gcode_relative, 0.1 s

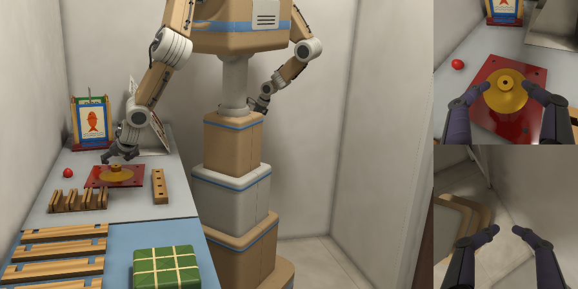R 121 -333 791, 41 -1 -91, 25 -96 12, 21, tips 0 -19 146, 0 19 147. L 165 464 850, 71 -30 -64, -40 -92 -1, 56, tips 0 36 146, 0 -36 147. Base. Camera -850 1271 1341, 56 -76 -32, -80 -60 2

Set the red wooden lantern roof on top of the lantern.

T1 G91 G1 X0.0 Y0.0 Z0.0 A0.0 B0.0 C0.0 S20.9
T2 G91 G1 X2.3 Y-0.4 Z-4.2 A0.0 B0.0 C0.0 S51.5
T2 M100 (thumb) 0.0 -2.1 0.0
T2 M100 (index) 0.0 4.4 0.9
